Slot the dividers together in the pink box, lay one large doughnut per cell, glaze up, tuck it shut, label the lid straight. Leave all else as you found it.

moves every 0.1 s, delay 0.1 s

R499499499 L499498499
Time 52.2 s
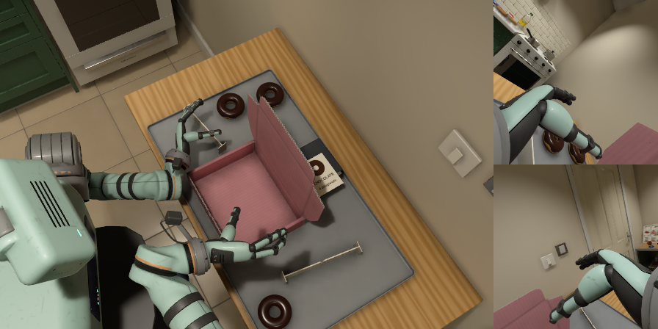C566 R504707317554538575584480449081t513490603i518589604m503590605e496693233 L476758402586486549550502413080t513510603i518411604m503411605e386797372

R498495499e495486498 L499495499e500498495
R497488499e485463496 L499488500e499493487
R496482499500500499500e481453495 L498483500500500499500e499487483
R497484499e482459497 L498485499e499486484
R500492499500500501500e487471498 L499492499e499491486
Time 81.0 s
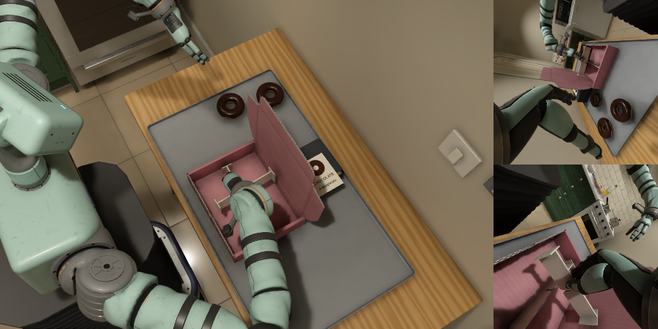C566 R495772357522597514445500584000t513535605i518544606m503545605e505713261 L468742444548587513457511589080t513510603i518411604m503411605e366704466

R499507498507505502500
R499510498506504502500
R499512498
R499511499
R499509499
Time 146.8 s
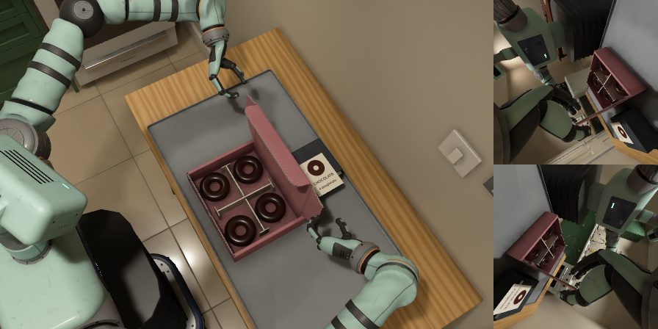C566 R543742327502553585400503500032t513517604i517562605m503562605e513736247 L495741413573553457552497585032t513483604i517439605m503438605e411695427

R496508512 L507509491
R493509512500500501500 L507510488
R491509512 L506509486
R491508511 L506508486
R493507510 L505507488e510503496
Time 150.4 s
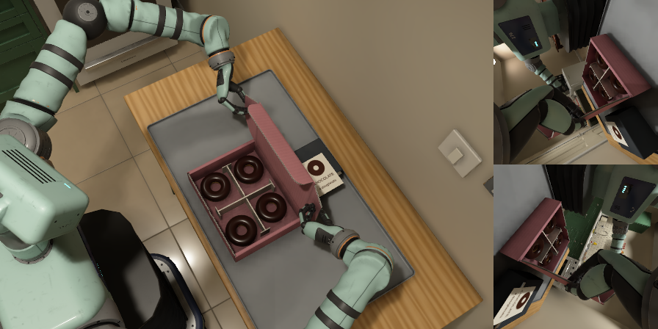C566 R537750337511553584401501512000t511531604i514542605m504545604e510745249 L500750404578553466541499591000t512469604i516458604m504454606e412697427

R487499498501518499500 L492499490500482499500
R487499499501518500500 L492499490501482499500
R488500500501518499500 L493499489501482499500
R487500501501519499500 L494500489500481498500
R486500501501519499500t505519492i502488494m499496498 L495500488500481498500
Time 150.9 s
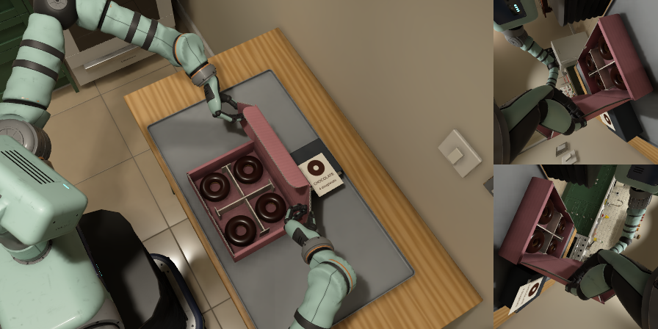C566 R532750336540551576411503545000t511531604i515541605m504545604e504753238 L496750399586551495508497600000t512469604i516459604m504455605e398693430

R486500502502518499500 L495500487500482498500
R486501503502518498500 L495500486501482497500
R486501504502517498500 L496501486501482497500
R486501505503517499500i501489495m500498499e488518507 L497502487500483497500
R487502505503518499500e486523513 L497502487499483497500
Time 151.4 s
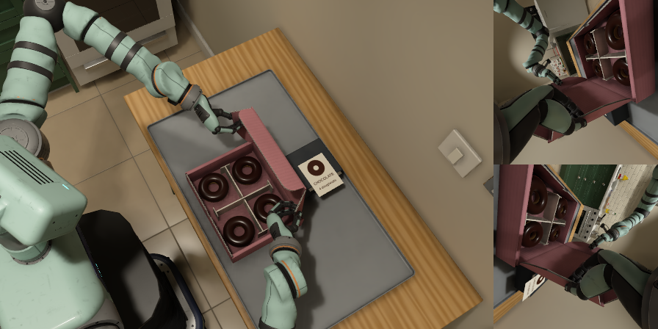C566 R526750336565547559432503573000t512531604i516541604m503544604e498759232 L494751394584548526472497596000t512469604i516459604m504457605e390698433

R487503506503518499500e485525518 L498502487499482496500
R488503506504518499500t503519492i502487494m501499500e482527522 L499503487499482495500
R489503506505518498500e478528525 L499503487499483494500
R487505504505516497500e472529523 L498505487499485493500
R485508501506513496500i500488494m500498499e466529515 L494508487500487492500
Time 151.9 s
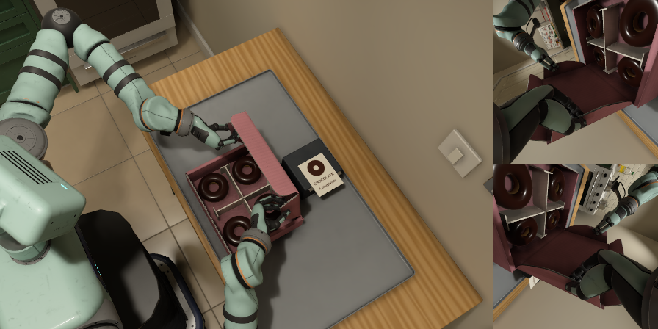C566 R521752338583541537460497592000t512532604i517542605m504544604e489773242 L492752388575542552442502582000t512469604i516459604m504457605e394713434

R482514496508508493500e461525495 L487514487503492489500
R479520491509502489500e457521476 L482519487505498486500
R480525489509499487500 L482523488506501485500
R482527490509499487500i499489495 L484526489506501484500
R485529492508499488500 L486528491506502485500
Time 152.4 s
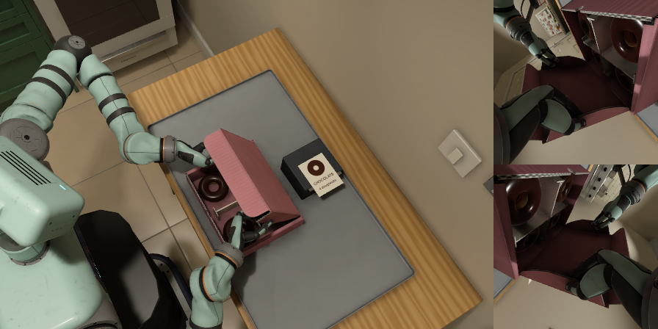C566 R511760334592518535467487593000t512532603i518542605m503544604e467785236 L484760382577520560437512577000t512469604i516459604m504457604e394733432

R487529494507499489500 L488528492506502487500
R491524496505499491500 L492522494505501490500
R494517498503499494500i497490496m500499500 L495515496504501493500
R497510500501499497500 L498509497t504482492m500504497
hold
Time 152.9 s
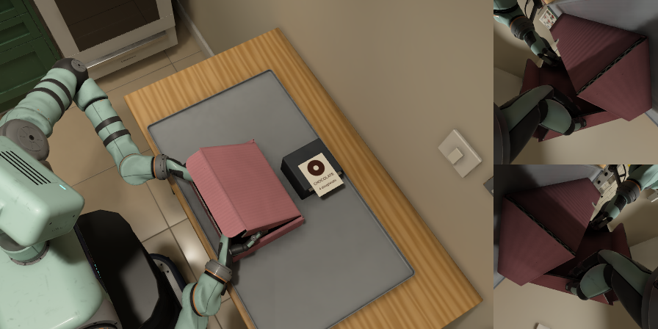C566 R505770331593498538462482591000t512532603i520542605m503544604e446789228 L479771379580499560442518579000t512469604i516459604m504457604e388749427

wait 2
Rt505518493i497489495
Rt504515495i497491496
Rt501506498i498497499m500499500
Rt499500500i499501500m500501500
Rt499499500i500501500m500502500
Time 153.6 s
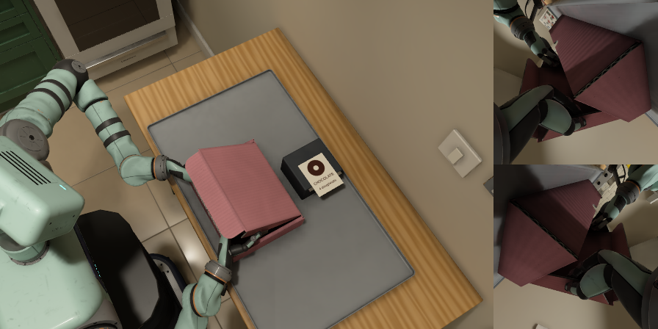C566 R505771331592498538462482591000t512531604i520542605m503544604e445789228 L479771379580498560442518579000t512468603i516458604m504457603e388750427

Rt500499500i500502500m500503500 Lm500504499
Rt501499499i500503500m500503500
Rt501497499i501507500m500505500
Rt502491500i500515501m500511501
Rt502484499i500518500m500514501
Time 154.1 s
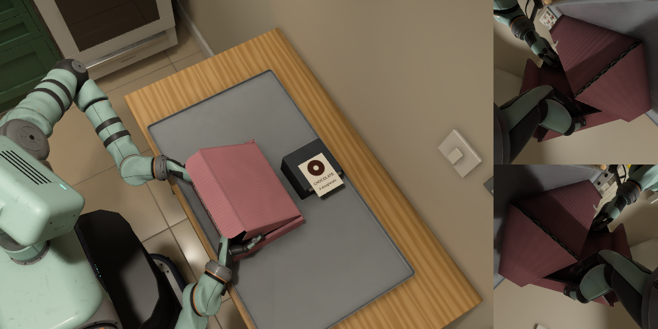C566 R505771331592498538462483591011t511524604i520547605m503549604e445789228 L479771379580498559442518579000t512468603i516458604m504457604e387750427

Rt503479499i500520500m500515501
Rt501488500i498514499m500513500
Rt500497501
hold
hold
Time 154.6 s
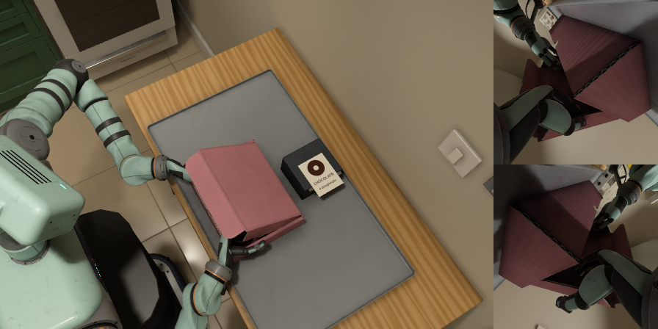C566 R505771332592498538462483591050t513507604i519569605m503569605e445789228 L479771379580498559442518579000t512468603i516458604m504457604e388750427

Rt500502500
Re507498497
Re516495492
Re522492490
Re527490489
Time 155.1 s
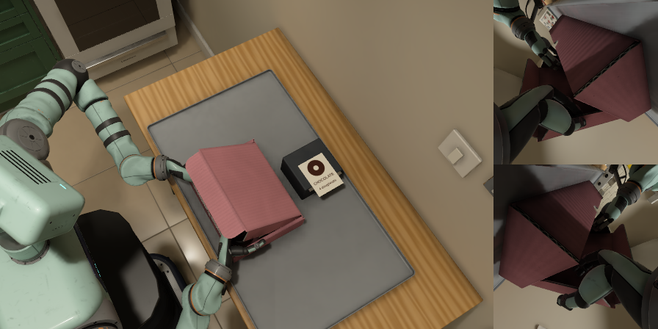C566 R505771332592498538462483591048t513509605i518570605m503569605e448788227 L479771379580498559442518579000t512468603i516458604m504457604e388750427

Re532487489
Re537483490
Re542479491
R498499498e540478494
R493499496e521486495
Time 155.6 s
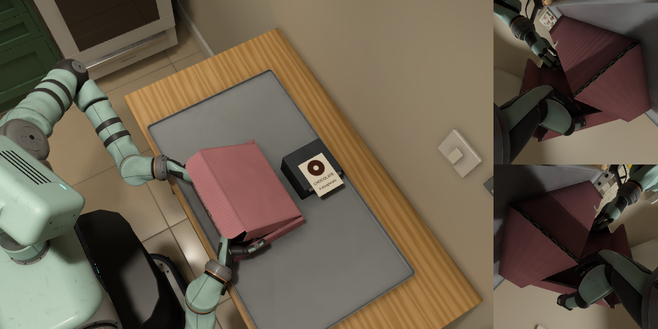C566 R505771332592498538462483591048t513509605i518570605m503569605e467779221 L479771379580498559442517579000t512468603i516458604m504457604e388750427

R486499494500500501500e499497495
R477499493501499503500e487503494
R469499495503498505500e483506495
R462497502506494507500
R457495511508490509500
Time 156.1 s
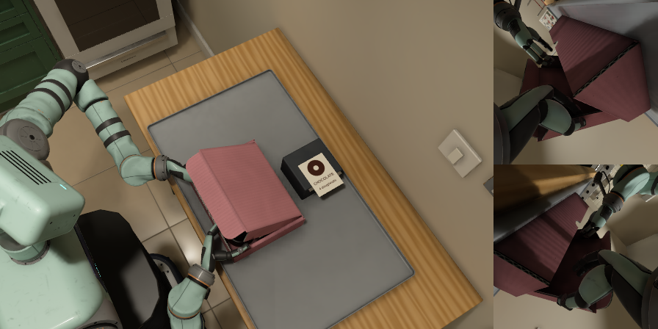C566 R493771329591502540461478589048t513509605i518570605m503569605e467777218 L479771379580498559442517579000t512468603i516458604m504456604e388750427

R459493519508488509500
R463490523509487510500
R467487525508487511500
R470485526507487511500e508508526
R473483526506487513500
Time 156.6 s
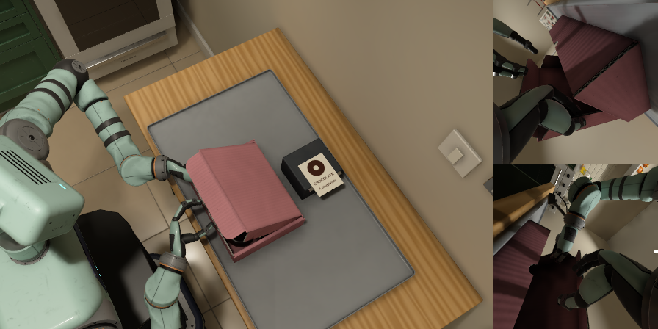C566 R472767342579511561449456574048t513509605i518570605m503569605e461784225 L479771379580498559442517579000t512468603i516458604m504456604e388750427

R477482525504488514500
R481481524502490515500
R484480522501491516500
R487480520499492517500
R491480518498493517500
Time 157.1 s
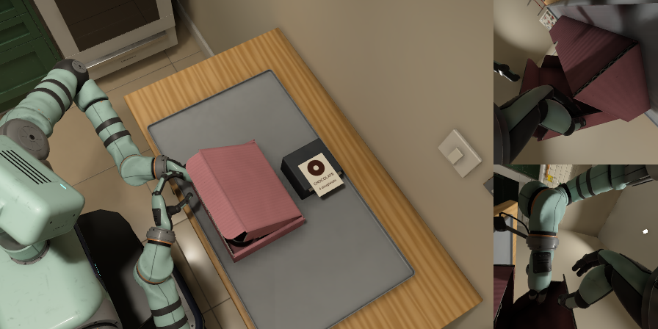C566 R460758356560528575452437561048t513509605i518570605m503569605e467786243 L479771379580499559442517579000t512468603i516458604m504456604e388750427

R494481515497495517500
R495482512495496517500e510495531
R497483509494497517500e507495529
R500484508494499517500e504495527
R503486506493500517500e505494526
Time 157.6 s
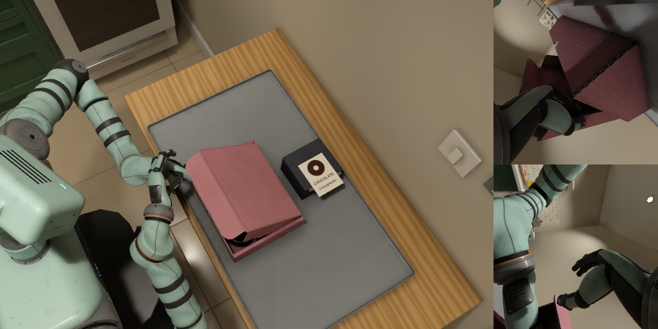C566 R457749364541551576470430564048t513509605i518570605m503569605e473785260 L479771379581499559442517579000t512468603i516458604m504456604e388750427

R504488504493501517500e504494524
R505489503493502517500e508491522
R507490501493503517500e516486519
R508491500493504516500e519483516
R509493499493505516500e520482513
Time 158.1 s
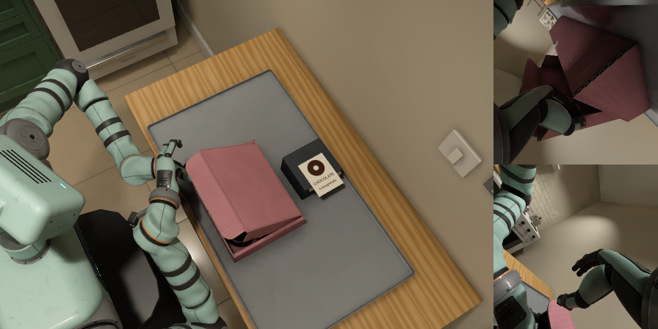C566 R460744367523572566495433574048t513509605i518570605m503569605e478780273 L479772379581499559442517579000t512468603i516458604m504456604e388750427

R509494497493505516500e521481510
R510495496493505516500e522481507
R511495496493506516500e517484505
R512496495493507516500e506491505
R512498494494507515500e499498504
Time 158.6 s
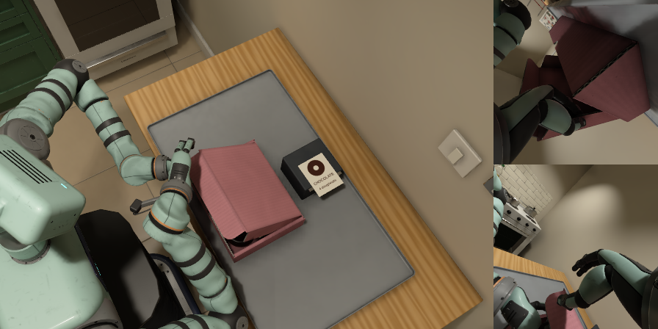C566 R465742365505584554523447582048t513509605i518570605m503569605e488770279 L479771379581499559442517579000t512468603i516458604m504456604e387750427

R512500494494508515500e500499503
R512501493494508515500e505496500 Lt504483493i500510495m500504498
R513501492495509515500e505496498
R514502491495509515500e507496495
R513503490495509515500e508495493
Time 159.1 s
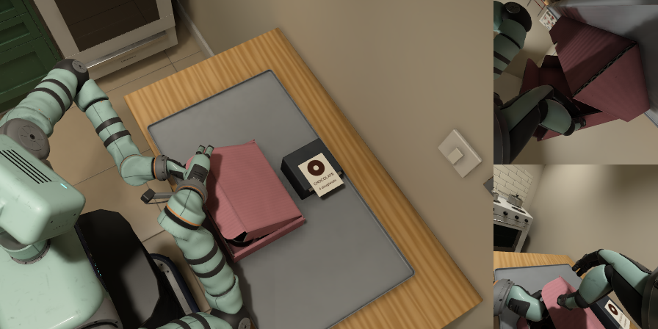C566 R472744362486588545549467581048t513509605i518570605m503569605e490768279 L479772379581499559442517579000t512468603i515458604m504456604e387750427

R514504490496510514500 Li502511494
R514505490496510514500
R514506489496510515500
R513506489497511514500
R511506490498510513500
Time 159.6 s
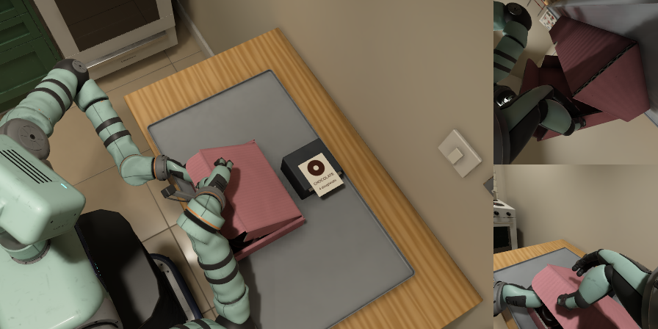C566 R478747357470586542568488572048t513509605i518570605m503569605e492768275 L479772379581499559442517579000t511468603i514458603m503456604e387750427

R510505491498508512500
R506505494499505508500
R502505496500503505500
R499507497
R499508498
